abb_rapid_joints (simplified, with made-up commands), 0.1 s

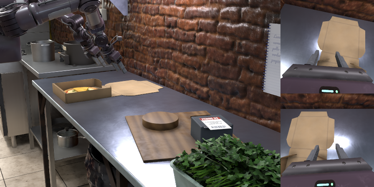R joints 110 22 -126 91 -48 -14 -22, 640 -106 145, 56 0 -83, 0 -100 0, 56. L joints 109 23 -124 91 -50 -15 -23, 641 110 145, 56 0 -83, 0 -100 0, 56. Torso joints 808. Base. Camera -324 -1625 519, 56 78 -27, 81 -58 -1
T_ROB_R: MoveAbsJ [109.8,22.4,-126.0,91.4,-48.3,-14.3,-22.0], v10, fine, tool0;
T_ROB_R: g_MoveTo 55.7;
T_ROB_L: MoveAbsJ [108.7,23.0,-124.2,91.0,-49.7,-15.2,-22.9], v10, fine, tool0;
T_ROB_L: g_MoveTo 56.0;
Set_torso [807.6];
Set_base [0.0,0.0,0.0];

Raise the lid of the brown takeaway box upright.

T_ROB_R: MoveAbsJ [109.9,22.5,-126.0,91.6,-48.4,-14.3,-21.9], v30, fine, tool0;
T_ROB_L: MoveAbsJ [108.8,23.0,-124.2,91.2,-49.8,-15.3,-22.8], v100, fine, tool0;
Set_base [9.0,43.0,-3.5];
